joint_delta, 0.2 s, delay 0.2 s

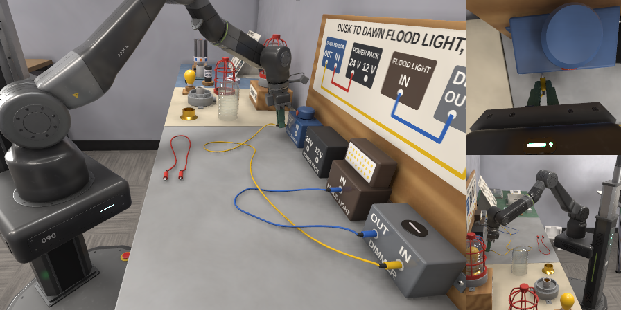R joints -77 59 55 -7 56 35, 305 655 829, 14 14 -98, 71 -71 0, 10. Torso joints 386. Base. Camera 705 -166 1178, -52 71 -48, 79 62 5

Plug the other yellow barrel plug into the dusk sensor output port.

R508524449504529487490 B500500500
